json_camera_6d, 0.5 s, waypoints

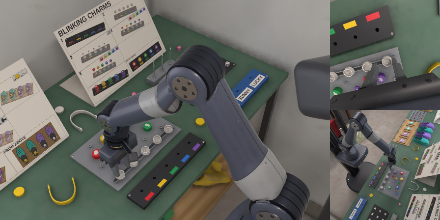R -132 175 1256, 1 70 71, -62 56 -55, 36. Base. Camera 1874, 0 -70 -71
{"arm": {"position": [-0.132, 0.175, 1.256], "rotation": [0.782, 0.435, -0.447, -0.624, 0.560, -0.545], "gripper": 0.036}, "base": [0.000, 0.000, 0.000]}

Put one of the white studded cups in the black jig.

{"arm": {"position": [-0.136, 0.180, 1.259], "rotation": [0.782, 0.438, -0.443, -0.623, 0.559, -0.548], "gripper": 0.036}, "base": [0.000, 0.000, 0.000]}
